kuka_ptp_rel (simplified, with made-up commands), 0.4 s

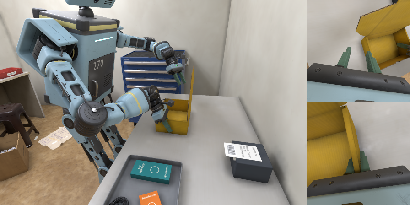R joints 61 30 -76 105 25 -81 73, 479 -115 26, 47 -1 -88, -2 -100 0, 10. L joints 79 58 -78 117 58 -53 36, 502 198 164, 49 -37 -79, -49 -87 9, 41. Torso joints 488. Base. Camera 595 -809 518, -24 87 -44, 97 25 -5

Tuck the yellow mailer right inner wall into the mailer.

R: PTP_REL {A1 -0.13, A2 -0.09, A3 -0.07, A4 -0.27, A5 0.01, A6 0.17, A7 -0.03}
R: GRIP(8.2)
L: PTP_REL {A1 0.56, A2 0.42, A3 1.50, A4 -17.14, A5 34.20, A6 8.40, A7 -47.74}
L: GRIP(37.0)
